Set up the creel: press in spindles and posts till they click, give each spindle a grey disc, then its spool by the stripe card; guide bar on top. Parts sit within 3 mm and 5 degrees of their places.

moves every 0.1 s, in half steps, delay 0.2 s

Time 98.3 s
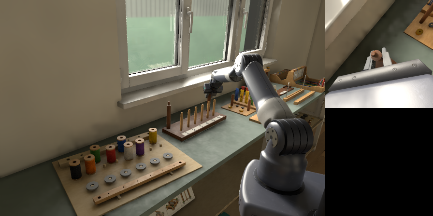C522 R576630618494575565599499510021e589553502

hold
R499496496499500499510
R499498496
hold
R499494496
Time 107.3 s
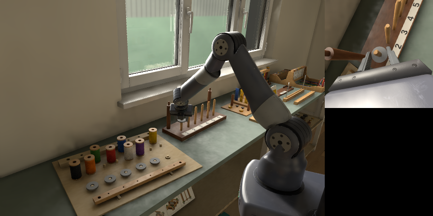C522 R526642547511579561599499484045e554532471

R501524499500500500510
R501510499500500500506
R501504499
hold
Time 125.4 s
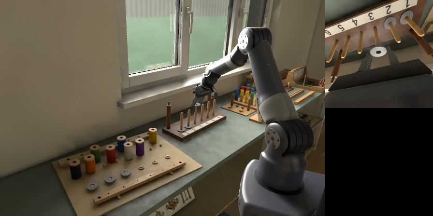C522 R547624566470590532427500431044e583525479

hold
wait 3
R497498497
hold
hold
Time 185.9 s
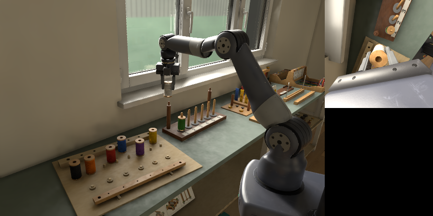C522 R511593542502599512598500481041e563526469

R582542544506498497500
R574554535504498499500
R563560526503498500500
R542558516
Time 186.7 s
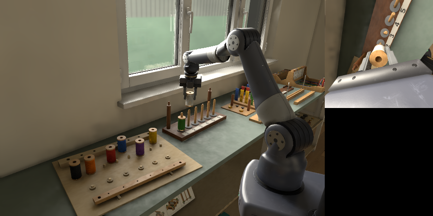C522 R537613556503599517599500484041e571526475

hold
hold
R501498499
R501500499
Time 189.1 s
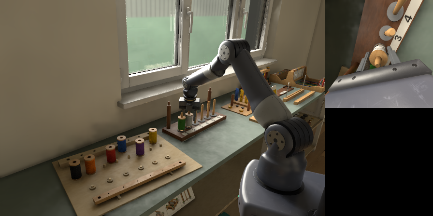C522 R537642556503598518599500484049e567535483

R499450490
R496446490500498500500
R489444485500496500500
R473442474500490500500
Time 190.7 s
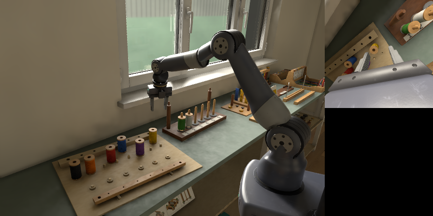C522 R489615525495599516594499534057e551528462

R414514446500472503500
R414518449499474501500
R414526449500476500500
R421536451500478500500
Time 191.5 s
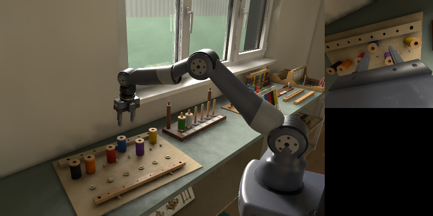C522 R453626503490599513575499566057e530547457

R496534498
R503518500
R503504500500500500500
hold
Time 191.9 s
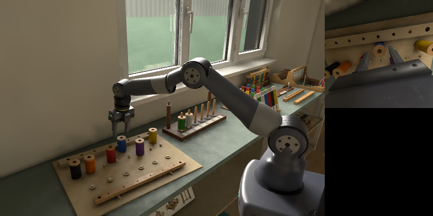C522 R450636502488598513572500569057e528551457

hold
R501514499
R501530499
R501542501
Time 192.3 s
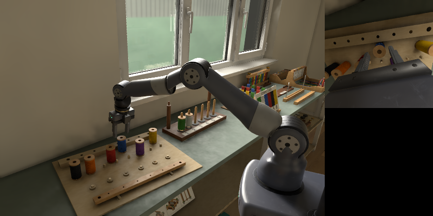C522 R450637502488598513572500569057e527551457

R501546501
R503540500
R501532499500500500460
R501518499500500500460
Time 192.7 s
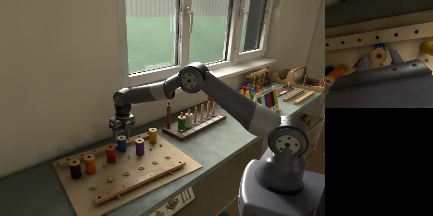C522 R450647502488599513572500569057e526556458

R500508500500500500460
R501500501501500501460
R501500501501500501490
R503500500500500500490
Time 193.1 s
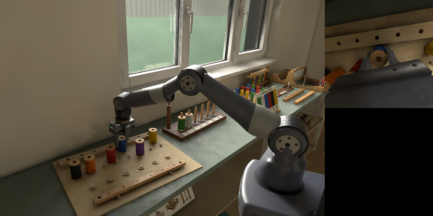C522 R450649502488598513572500569042e525557458

R503498500500500500490
R503486500
R503470500
R506452500500502500500
R513440505500504500500
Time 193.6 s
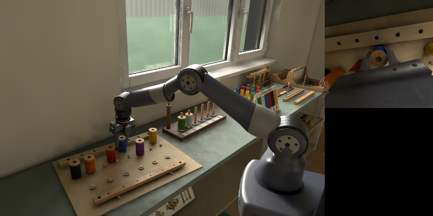C522 R450648502488598513573500569042e526555458

R538432514500508500500
R561430525500514500500
R580436532500518500500
R588446538500520500500
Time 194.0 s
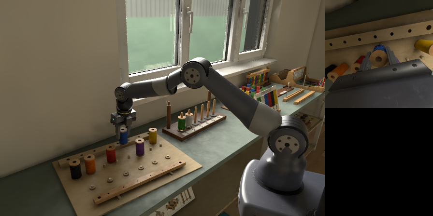C522 R455635504489598514576500565042e532544458

R593454544500522500500
R596460547499524499500
R596464550499526499500
R596466553500528500500
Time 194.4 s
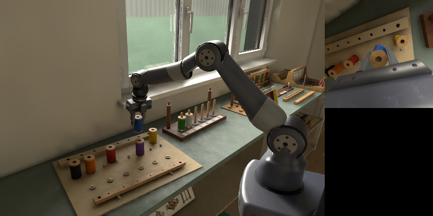C522 R474624512490598515585500553042e545531459

R596470556501528499500
R593472555501528499500
R593474555500528500500
R594474560500528500500
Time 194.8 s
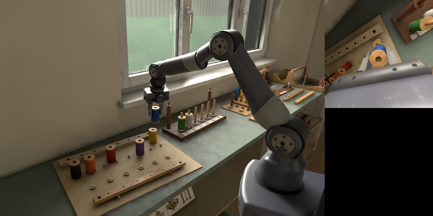C522 R495617524494598517594500534042e556524462

R593478564500528500500
R590480564500528500500
R588480565501526499500
R588482568501524499500
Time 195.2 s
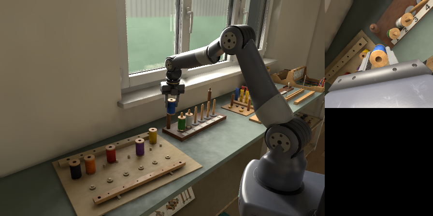C522 R515612537497599517599500513042e565522466

R585488568500522500500
R584490572500522500500
R577496571500518500500
R567504566501514499500
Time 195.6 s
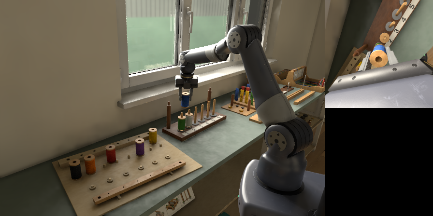C522 R534609553501599517600500495042e572524473

R548516548501510499500
R530524529500506500500
R514526512500504500500
R503524503
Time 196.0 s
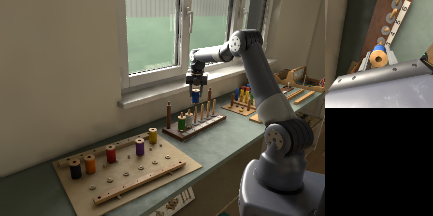C522 R547612565503599517599500485042e575529480

R499514499
hold
R500498497
hold
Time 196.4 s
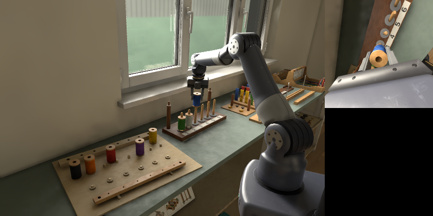C522 R548616566503599517599500484042e575530482

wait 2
R501508499
R501518499
R501534499
R500548497
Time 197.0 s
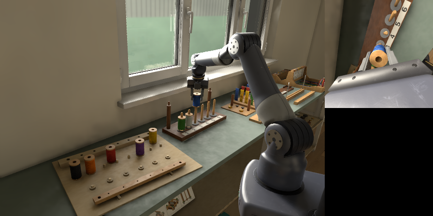C522 R548617566503599517599500484042e575531482

R501566499
R500574500
R500572500
R501560499
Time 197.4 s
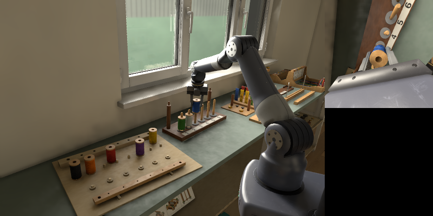C522 R548630566503599517599500484042e573535486

R501538499
R501520499500500500510
R500510497500500500508
hold
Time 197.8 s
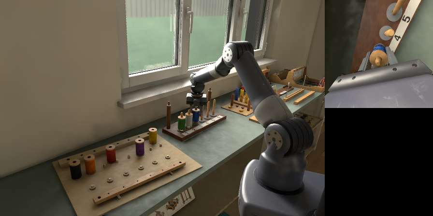C522 R548641566503599517599500484042e572539489

hold
hold
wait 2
R500482497
R500462494
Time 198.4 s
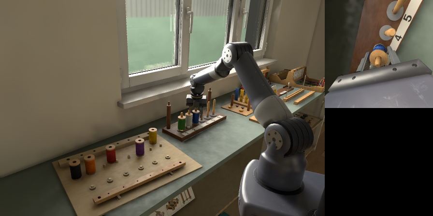C522 R548642566503599517599500484050e572540489

R500450492
R499448490
R495446486500498500500
R487444480500494500500
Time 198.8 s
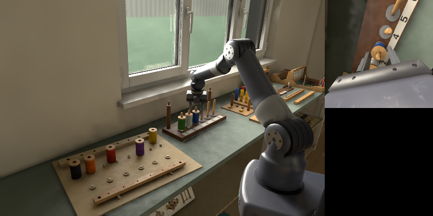C522 R548633565503599517599500484050e573535485

R464448465500490500500
R444454449500486500500
R430466437500484500500
R422474434500480500508
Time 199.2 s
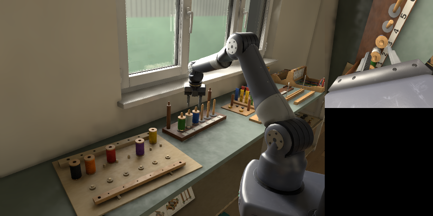C522 R540622558502599517600500491050e572528478

R417484432500478500500
R416490431500476500500
R417494432499476501500
R416498434499474501500
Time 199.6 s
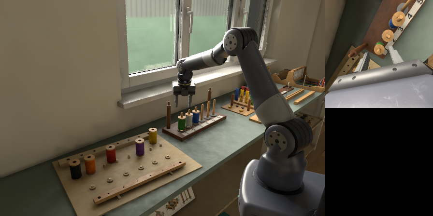C522 R522618543499598518600499507058e566524469

R415500432500474500500
R416502431500472500500
R415504432499472501500
R417504435499472501500
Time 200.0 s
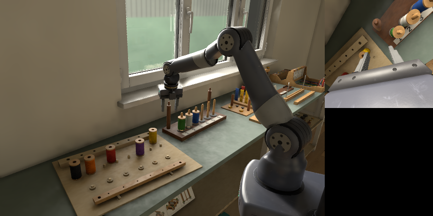C522 R503618528496598517596499527058e558524463

R416506434500472500500
R417508432500472500500
R415510432499472501500
R416510434500472503500
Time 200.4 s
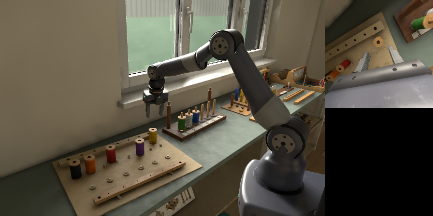C522 R484620514493599515588499547058e550527458

R416512434501474501500
R419514434500476500500
R417516435500476500500
R417516435499478501500
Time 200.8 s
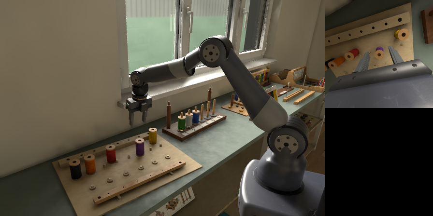C522 R466623500490599514577499563058e540533453

R420522435499480501500
R423526438501482501500
R435530448501486501500
R453534464499490501500
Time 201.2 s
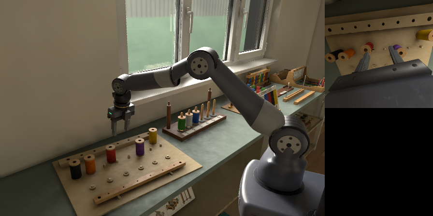C522 R447628486488599512566499575058e529543448

R476534484
R493530493
R501516499
R501504501
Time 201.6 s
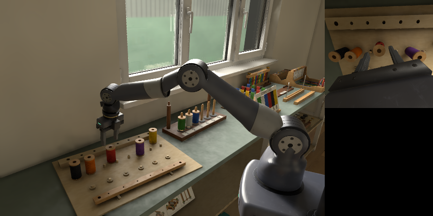C522 R440635481487599511563500578058e524550447

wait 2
R503498500
hold
R501506499
R501522499
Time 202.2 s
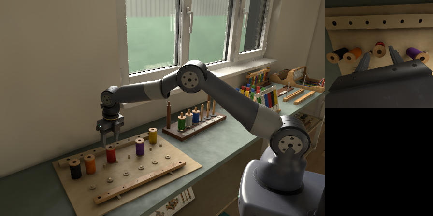C522 R440636481487599511563500578058e524551447

R503536500
R501544501
R501544501
R501538501
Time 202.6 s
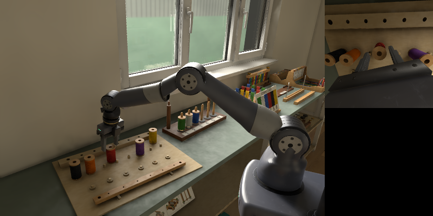C522 R440644481487599511563500578058e522554447

R503526500501498501460
R501510499501500501460
R501502499500500500460
R501500501500500500460
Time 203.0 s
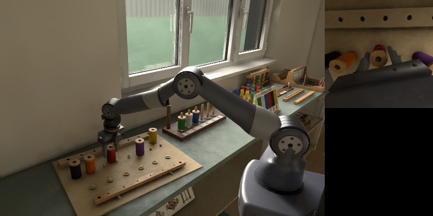C522 R440650481486598511563500578044e521556448

R503500500500500500490
R503500500500500500490
R503492500500500500490
R503480500
R503462503
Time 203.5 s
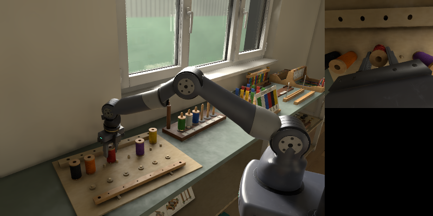C522 R440649481487598511563500578041e521556448

R507446504500502500500
R519438515500506500500
R540436531500510500500
R559438549500512500500
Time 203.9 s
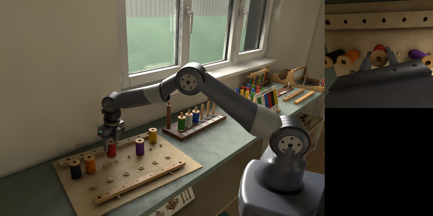C522 R442639482487598512564500576041e524550448

R572446559500514500500
R579456563500518500500
R583462565500520500500
R584466566499520499500
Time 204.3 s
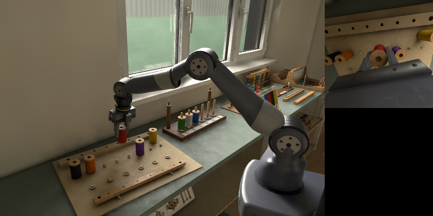C522 R456628494488598513572500569041e534538452

R584468566499522499500
R583472568501524499500
R585472568501524499500
R584476566500524500500
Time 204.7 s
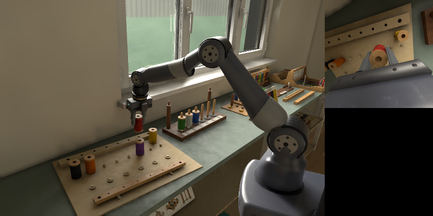C522 R475621508490598514583500556041e545530456

R585476568500524500500
R585478568500524500500
R585480568501526499500
R585480568501526499500
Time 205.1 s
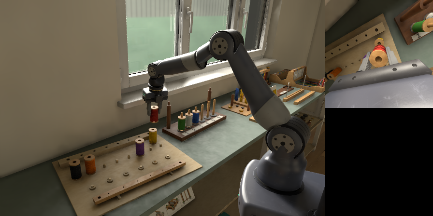C522 R493616523493599516592500540041e555525461

R584482566500526500500
R584482566500524500500
R585482568500524500500
R585484568501524499500
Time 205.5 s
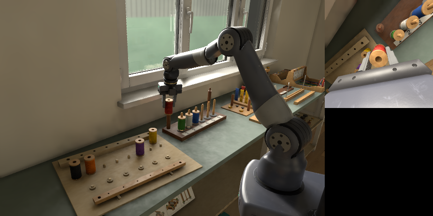C522 R511613538496599517598500522041e563524466

R585486568501524499500
R585488568500522500500
R585490568500520500500
R584492566501520499500
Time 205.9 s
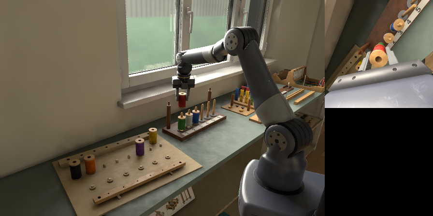C522 R530610553499599517600500504041e570525473

R585494568501518499500
R583498565500516500500
R579502561500514500500
R562510549501510499500
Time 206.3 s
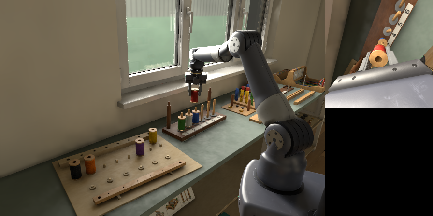C522 R549609568502599517599500490041e576529481

R543520534501506499500
R522524518501504501500
R510526505
R501520499
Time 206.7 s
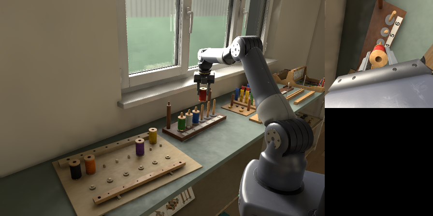C522 R559613576503599517599500484041e580534487

hold
hold
hold
hold
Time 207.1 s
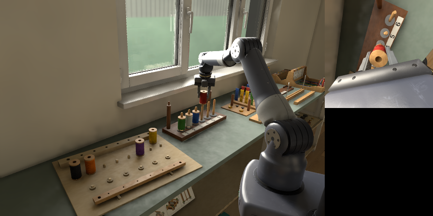C522 R559616576503598517599500484041e580535488

R500498497
hold
R500498497
R500498497
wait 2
R500506497
R500518497
R501532499
R500546500
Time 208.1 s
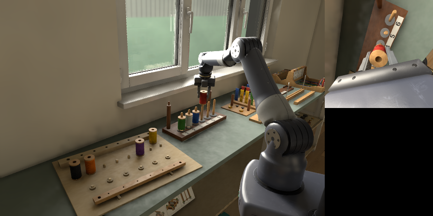C522 R559617576503598517599500484041e579535488

R500564500
R500576497
R500574497
R501560499
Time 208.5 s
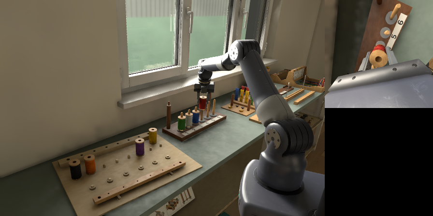C522 R559629576503599517599500484041e578540491

R501540499
R501524499500500500510
R500508497501500499508
R500504497
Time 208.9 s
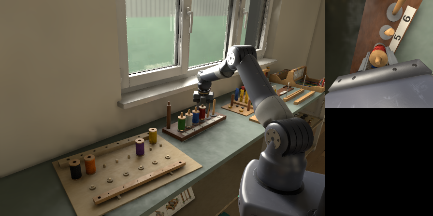C522 R559641576503599517599500484041e578544494

hold
hold
hold
hold
